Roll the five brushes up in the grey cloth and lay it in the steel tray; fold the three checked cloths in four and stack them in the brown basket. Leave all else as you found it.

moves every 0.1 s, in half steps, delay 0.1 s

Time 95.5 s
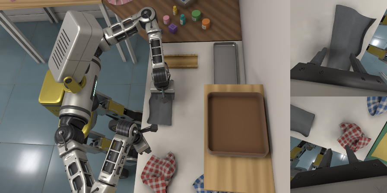C561 R457772327516599498547490412042e418727263 L476796396499600500400499509073e466727466

R504496486501508498503 L505502491500500500503
R501498494500504500500
R501500498500502500500
R500500500
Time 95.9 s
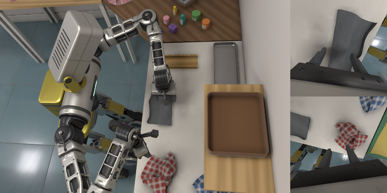C561 R458771323517599498541491409045e415727261 L477796394499600501400499509076e466727464

hold
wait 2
L500504500
L500508500498500499496
L500514500
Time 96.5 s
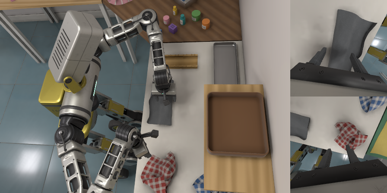C561 R458771323517598498540491409045e415727261 L477796394499600500400499509076e466727464

L500520500
L500522500
L500522500500500500496e502504492
L500524500
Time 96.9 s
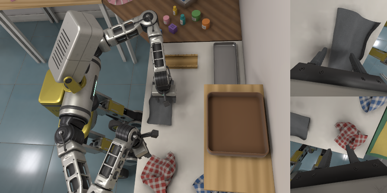C561 R458771323517598498540491409045e415727261 L477801394500600500400500509068e467730463

L500524500
L500522500
L500520500501500498500
L500516500
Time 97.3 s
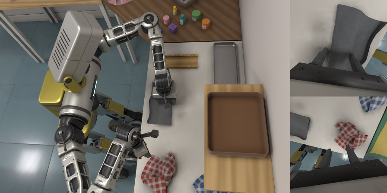C561 R458771323517598498540491409045e415727261 L477805394500600500400500509068e467731463

L500510500500500500497
L500504500498500499497
hold
L500500500500500500500
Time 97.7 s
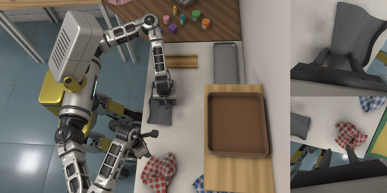C561 R458771323517598498540491409045e415727261 L477808394500600500400500509065e467733463

hold
hold
hold
L500500500500500500497
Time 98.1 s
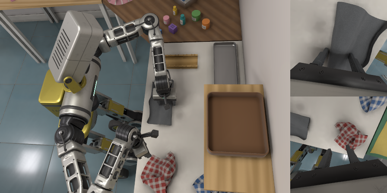C561 R458771323517598498540491409045e415727261 L477808394500600500400500509065e467733463

hold
L500500500500500500497
hold
L500500500500500500497
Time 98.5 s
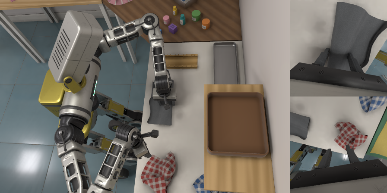C561 R458771323517598498540491409045e415727261 L477808394500600500400500509059e467733463

hold
L500500500500500500497
hold
L500500500500500500497
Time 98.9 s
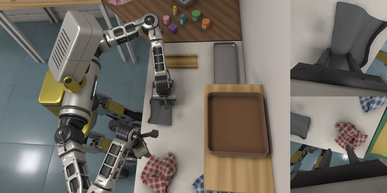C561 R458771323517598498540491409045e415727261 L477808394500600500400500509053e467733463

hold
L500500500500500500497
hold
L500500500500500500497
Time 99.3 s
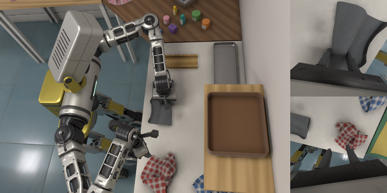C561 R458771323517598498540491409045e415727261 L477808394500600500400500509047e467733463

hold
L500500500500500500497
hold
L500502500500500500497
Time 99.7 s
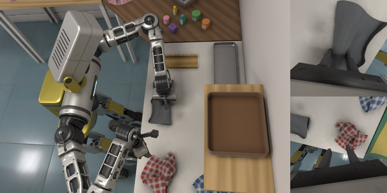C561 R458771323517598498540491409045e415727261 L477808394500600500400500509042e467733463

hold
L500500500500500500497
hold
L500500500500500500497
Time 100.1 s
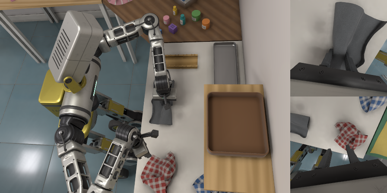C561 R458771323517598498540491409045e415727261 L477808394500600500400500509036e467733463

hold
L500500500500500500497
hold
L500500500500500500497
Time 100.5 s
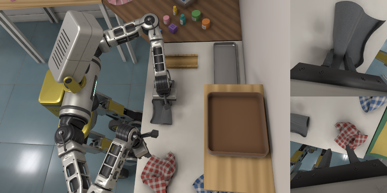C561 R458771323517598498540491409045e415727261 L477808394500600500400500509031e467733463

hold
hold
hold
hold
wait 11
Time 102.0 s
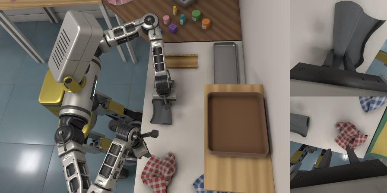C561 R458771323517598498540491409045e415727261 L477808394500600500400500509030e467733463

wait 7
L500500500500500500497
hold
hold
hold
L503498499500500500497
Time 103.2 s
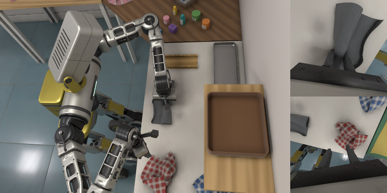C561 R458771323517598498540491409045e415727261 L477808394500600500400500509027e467733463

L506492501
L511486502500500500497
L515480502
L520474502500500500497
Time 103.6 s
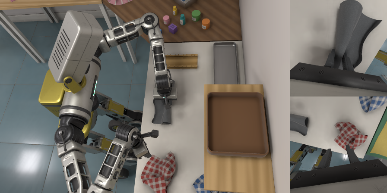C561 R458771323517598498540491409045e415727261 L479806394500600500400500509022e467732463

L523470504
L526470503500500500497
L527470504
L531470506502500501497
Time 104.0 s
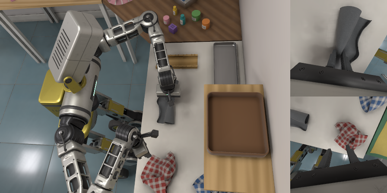C561 R458771323517598498540491409045e415727261 L484799395500600500400500509016e467729464

L531474506
L519486504500502500497
hold
L502500501500500500497
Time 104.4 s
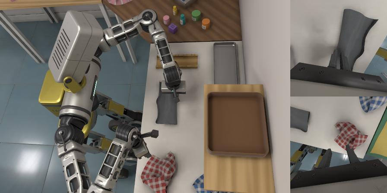C561 R458771323517598498540491409045e415727261 L489795396500600500401500510010e467728463

hold
L500500500500500500497
L500500500
L500500500500498500500
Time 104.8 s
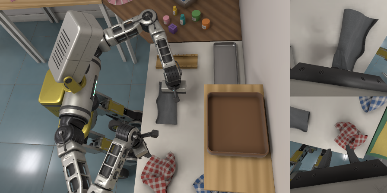C561 R458771323517598498540491409045e415727261 L489795396500600500401500510000e466728463

L500500500500494500508
L498500499500488500500
L497500498500482500508
L495498497498478499500
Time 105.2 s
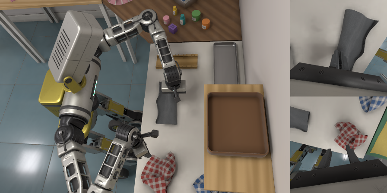C561 R458771323517598498540491409045e415727261 L489795396500600500400500505006e466728463

L495498497499472497508
L495500497499468497500
L493500496500468500508
L493500496500468500500
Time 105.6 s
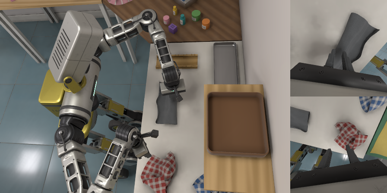C561 R458771323517598498540491409045e415727261 L488795395501600499402501482030e466727464

L493498496498468499508
L493498496498468499500e499492502
L495498497499466497508e500490496
L493500496501466498500
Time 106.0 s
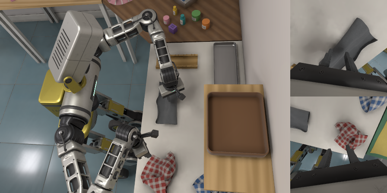C561 R458771323517598498540491409045e415727261 L487794395502600499408501461038e466727464

L492502498500468500507
L495502497498468499500
L495502497498468499506
L495504497498468499500
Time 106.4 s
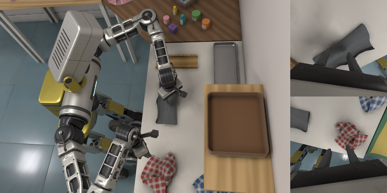C561 R458771323517598498540491409045e415727261 L485795394503600500421502439053e467726463

L495506497498468499506
L495508497498466499500
L495510497498466499506e501498494
L495510497498468499500
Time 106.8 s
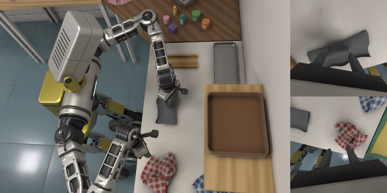C561 R458771323517598498540491409045e415727261 L484796393504600499438502421065e467727463

L495508497498468499506
L495508497498468499500
L495508497498468499506
L495510497498468499500
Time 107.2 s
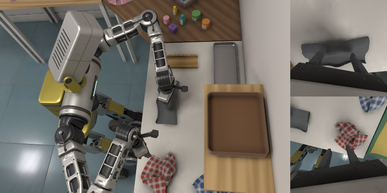C561 R458771323517598498540491409045e415727261 L483798392505600499460501408077e467727462

L497510498498468499505
L497506498498474499500
L497504498498478499500
L498504496498484499500
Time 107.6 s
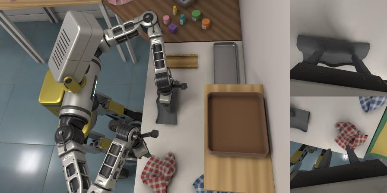C561 R458771323517598498540491409045e415727261 L482800392506600499482501402088e467728462

L499504497500490500500
L498502499500496500500
hold
hold
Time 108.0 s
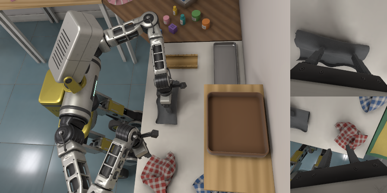C561 R458771323517598498540491409045e415727261 L482800391507600499490500400088e467729461

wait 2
L502502501
L502504501
L500506500
L500508500
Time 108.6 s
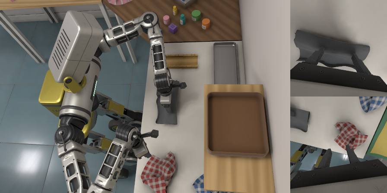C561 R458771323517598498540491409045e415727261 L482801392507600499490500400088e467729461

L500508500
L500506500e501498494
L500506500e501498494
L500506500e500498500
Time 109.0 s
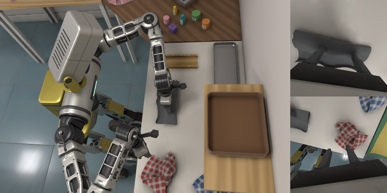C561 R458771323517598498540491409045e415727261 L482802392507600499490500400088e467729461

L500508500
L500506500
L500506500
L500508500
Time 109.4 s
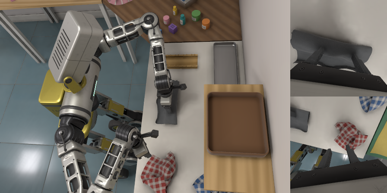C561 R458771323517598498540491409045e415727261 L482804392507600499490500400088e468730461

L500508500
L500508500
L502506501
L502506501
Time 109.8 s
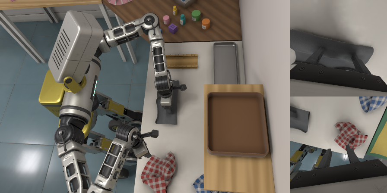C561 R458771323517598498540491409045e415727261 L482805392507600499490500400088e468730461

L500506500
L500500500
hold
hold
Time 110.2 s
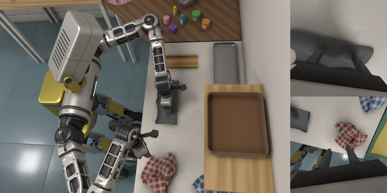C561 R458771323517598498540491409045e415727261 L482805392507600499490500400088e468731460

hold
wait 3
L503502499
L504504500
L507506500
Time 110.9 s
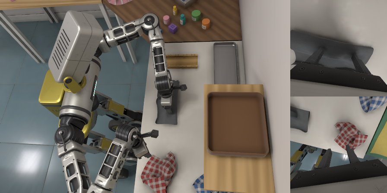C561 R458771323517598498540491409045e415727261 L482805392507600499490500400088e468731460

L510506499
L514504499
L517504498
L517504498
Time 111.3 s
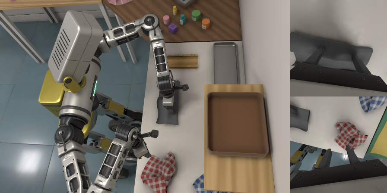C561 R458771323517598498540491409045e415727261 L485805391507600499490500400088e468731460

L517504498
L517504498
L517502498
L519502499
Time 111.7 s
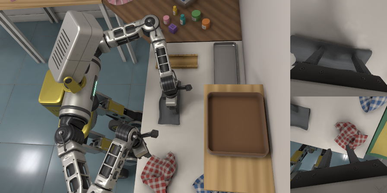C561 R458771323517598498540491409045e415727261 L488805391507600499490500400088e468731459

L519504499
L517504498
L517504498
L518504497
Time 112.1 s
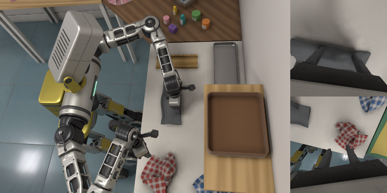C561 R458771323517598498540491409045e415727261 L492805391507600499490500400088e468732458

L517504498
L517504498
L514504499
L510504499
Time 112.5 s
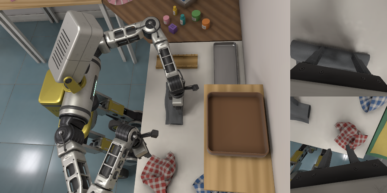C561 R458771323517598498540491409045e415727261 L496805390507600499490500400088e469732457

L507504500
hold
hold
hold
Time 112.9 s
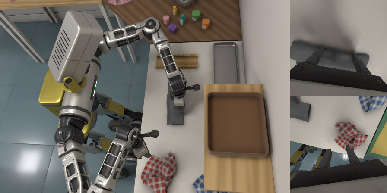C561 R458771323517598498540491409045e415727261 L497805390507600499490500400088e469733456

L498498499
L496494500
L493486500
L488480500
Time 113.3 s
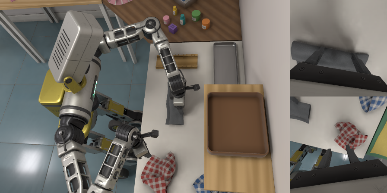C561 R458771323517598498540491409045e415727261 L496804390507600499490500400088e469732457

L478480501
L468486502
L466494503
L466504503
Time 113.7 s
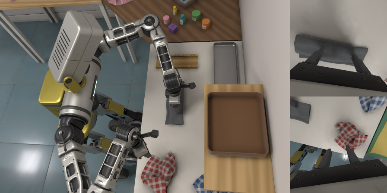C561 R458771323517598498540491409045e415727261 L491801391507600499490500400088e468730458

L475510504
L485516503
L493516500
L496514500
